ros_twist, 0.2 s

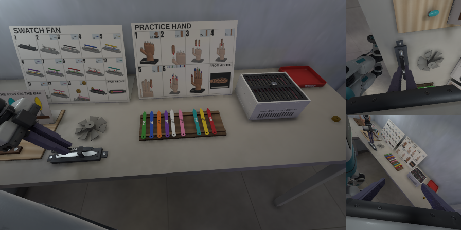R 300 -362 423, 54 55 -64, 83 -47 29, 128. L 302 420 61, 16 -40 -90, 93 37 0, 12. Base. Head 17 49. Camera 145 23 517, 63 19 -75, 29 -96 0

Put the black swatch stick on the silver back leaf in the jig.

right_twist: {linear: {x: 0.000, y: 0.000, z: 0.000}, angular: {x: 0.00, y: 0.00, z: 0.00}}
right_gripper: {position: 0.128}
left_twist: {linear: {x: -0.001, y: 0.001, z: -0.022}, angular: {x: 0.00, y: 0.00, z: 0.00}}
left_gripper: {position: 0.009}
cmd_vel: {linear: {x: 0.000, y: 0.000}, angular: {z: 0.00}}
head: {pan: 0.00, tilt: 0.00}
